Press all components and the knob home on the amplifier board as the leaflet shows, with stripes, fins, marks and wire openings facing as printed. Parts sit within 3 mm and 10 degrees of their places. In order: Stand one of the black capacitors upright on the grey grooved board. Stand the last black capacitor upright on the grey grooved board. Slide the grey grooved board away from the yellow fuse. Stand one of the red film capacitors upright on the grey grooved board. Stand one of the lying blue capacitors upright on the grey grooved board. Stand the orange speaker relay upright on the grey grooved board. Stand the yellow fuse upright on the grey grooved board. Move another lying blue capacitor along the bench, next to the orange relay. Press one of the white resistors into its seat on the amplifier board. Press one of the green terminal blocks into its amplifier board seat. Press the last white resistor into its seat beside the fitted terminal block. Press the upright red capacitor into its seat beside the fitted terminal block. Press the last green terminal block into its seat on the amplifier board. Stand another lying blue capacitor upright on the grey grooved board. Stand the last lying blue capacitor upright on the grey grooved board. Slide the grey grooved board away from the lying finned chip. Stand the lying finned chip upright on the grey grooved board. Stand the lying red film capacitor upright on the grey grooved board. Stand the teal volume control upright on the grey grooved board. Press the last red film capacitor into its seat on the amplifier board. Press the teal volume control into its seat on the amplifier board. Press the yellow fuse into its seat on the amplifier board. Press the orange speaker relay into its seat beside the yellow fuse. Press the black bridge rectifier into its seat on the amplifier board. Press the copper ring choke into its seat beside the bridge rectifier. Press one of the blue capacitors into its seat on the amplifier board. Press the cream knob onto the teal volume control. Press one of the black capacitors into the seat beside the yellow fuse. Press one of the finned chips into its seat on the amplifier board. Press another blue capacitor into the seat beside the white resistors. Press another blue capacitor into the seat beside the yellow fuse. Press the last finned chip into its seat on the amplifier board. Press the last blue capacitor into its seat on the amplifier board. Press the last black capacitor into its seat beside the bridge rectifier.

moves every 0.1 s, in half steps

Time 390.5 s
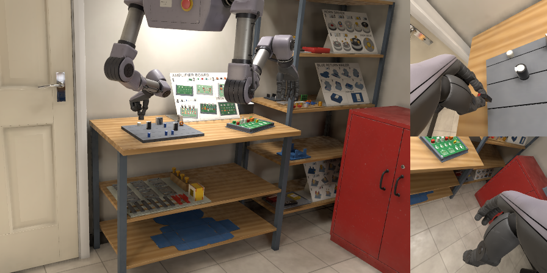C516 R585569669494598479549521585060t515509625i524584626m505584625r486585622l464584610e534554603 L429613731500600500581500442000t513459624i521446625m505455563r488457555l472460551e421547641

B500500499
B501502495
B503506487
B505510477
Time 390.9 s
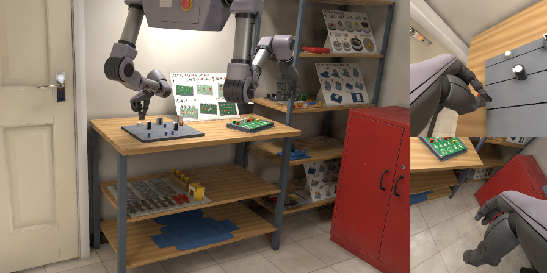C516 R585569669494598479550521584060t515509625i524584626m505584625r486585622l464584610e532554604 L430613732500600500581500441000t513459624i521446625m505455563r488457555l472460551e420547643

B507513467
B510517458
B512520450
B514524441
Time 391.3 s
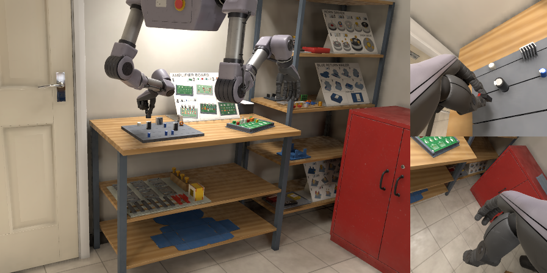C516 R584569663492598480560521577060t515509625i524584626m505584625r486585622l464584610e524554605 L437613745500600500573500431000t513459624i521446625m505455563r488457555l472460551e418547657

B515526436
L500500500 B517529428
Lt509479492 B518530423
B519531421
